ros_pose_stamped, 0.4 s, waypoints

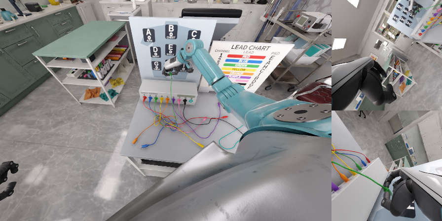R 600 -397 190, 24 -23 -94, 68 73 -1, 0, tips 15 37 104, 23 58 108, 6 45 63. L 429 338 182, 55 -6 -83, -71 50 -50, 13, tips 18 -27 107, 17 -67 108, 7 -43 74. Base. Head -33 52. Camera 117 -41 598, 51 -34 -79, -55 -84 0
right_pose: {position: {x: 0.5997, y: -0.3969, z: 0.1904}, orientation: {x: 0.360, y: 0.917, z: -0.065, w: 0.158}}
right_gripper: {position: 0.0000}
right_thumb: {thumb_x: 0.0146, thumb_y: 0.0373, thumb_z: 0.1043}
right_index: {index_x: 0.0232, index_y: 0.0581, index_z: 0.1075}
right_middle: {middle_x: 0.0064, middle_y: 0.0449, middle_z: 0.0625}
left_pose: {position: {x: 0.4288, y: 0.3379, z: 0.1820}, orientation: {x: -0.471, y: 0.834, z: -0.168, w: 0.234}}
left_gripper: {position: 0.0126}
left_thumb: {thumb_x: 0.0179, thumb_y: -0.0274, thumb_z: 0.1067}
left_index: {index_x: 0.0172, index_y: -0.0668, index_z: 0.1078}
left_middle: {middle_x: 0.0067, middle_y: -0.0432, middle_z: 0.0736}
base: {forward: 0.0000, left: 0.0000, turn_left: 0.000}
head: {pan: -0.581, tilt: 0.908}

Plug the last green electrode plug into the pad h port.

right_pose: {position: {x: 0.6339, y: -0.4081, z: 0.1943}, orientation: {x: 0.333, y: 0.927, z: -0.056, w: 0.161}}
right_thumb: {thumb_x: 0.0186, thumb_y: 0.0532, thumb_z: 0.0953}
right_index: {index_x: 0.0225, index_y: 0.0417, index_z: 0.0967}
right_middle: {middle_x: 0.0064, middle_y: 0.0449, middle_z: 0.0626}
left_pose: {position: {x: 0.4288, y: 0.3379, z: 0.1820}, orientation: {x: -0.470, y: 0.834, z: -0.168, w: 0.234}}
left_gripper: {position: 0.0125}
left_thumb: {thumb_x: 0.0178, thumb_y: -0.0275, thumb_z: 0.1067}
left_index: {index_x: 0.0170, index_y: -0.0666, index_z: 0.1078}
left_middle: {middle_x: 0.0067, middle_y: -0.0432, middle_z: 0.0737}
base: {forward: 0.0000, left: 0.0001, turn_left: 0.000}
head: {pan: -0.579, tilt: 0.908}
